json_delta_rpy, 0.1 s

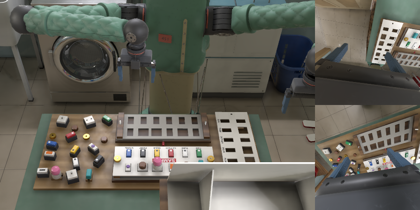R 627 -133 269, 0 0 -100, 0 100 0, 110. L 805 444 311, 0 0 -100, 0 -100 0, 110. Base. Camera 1801 -4 1232, -73 -3 -68, -6 100 2

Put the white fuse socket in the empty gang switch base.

{"right": {"position": {"x": 2.0, "y": -5.2, "z": -0.2}}, "left": {"position": {"x": -0.3, "y": 0.7, "z": -0.4}}, "base": {"forward": 0.0, "left": -0.3, "turn_left": 0.0}}
